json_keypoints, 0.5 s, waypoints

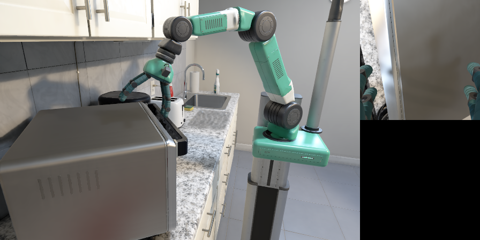R 454 -459 388, 26 -35 -90, 53 -72 44, 126, tips 18 -74 147, 18 74 147, -18 74 147, -18 -74 147. Camera 1099 -136 587, -90 -28 -33, -30 95 0
{"arm": {"points": [422.3, -416.3, 496.0, 414.9, -405.9, 356.1, 492.8, -511.4, 420.4], "thumb": [18.4, -73.8, 146.7], "index": [18.4, 73.7, 146.7], "middle": [-18.4, 73.7, 146.7], "ring": [-18.4, -73.7, 146.7]}}

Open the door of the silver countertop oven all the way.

{"arm": {"points": [423.3, -418.2, 454.9, 415.8, -407.7, 315.0, 493.9, -513.3, 379.2]}}
